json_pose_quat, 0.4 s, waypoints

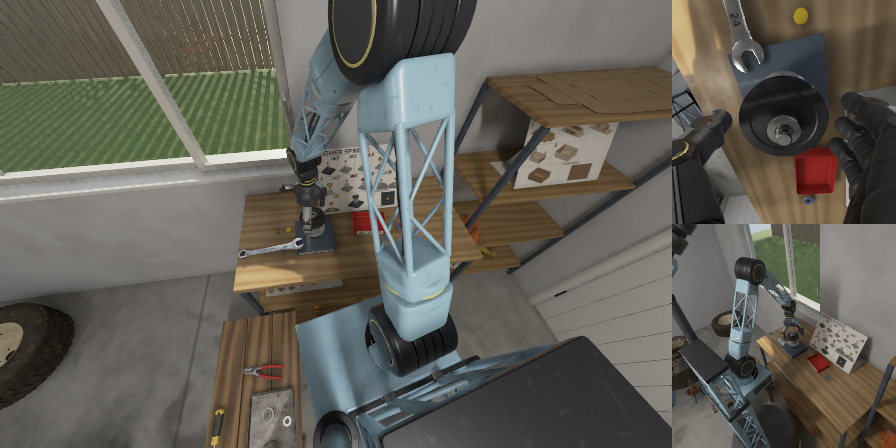R 575 83 164, 0 0 -100, 90 -44 0, 119, tips 0 -72 176, 30 70 178, 0 70 178, -30 70 178. Camera 10 179 854, 57 -20 -80, -33 -94 0
{"arm": {"position": [0.575, 0.083, 0.164], "rotation": [0.002, 0.848, 0.531, 0.001], "gripper": 0.119, "thumb": [0.000, -0.072, 0.176], "index": [0.030, 0.070, 0.178], "middle": [0.000, 0.070, 0.178], "ring": [-0.030, 0.070, 0.178]}}

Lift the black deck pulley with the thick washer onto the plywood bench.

{"arm": {"position": [0.575, 0.083, 0.160], "gripper": 0.099, "thumb": [0.000, -0.061, 0.176], "index": [0.030, 0.060, 0.178], "middle": [0.000, 0.059, 0.178], "ring": [-0.030, 0.060, 0.178]}}
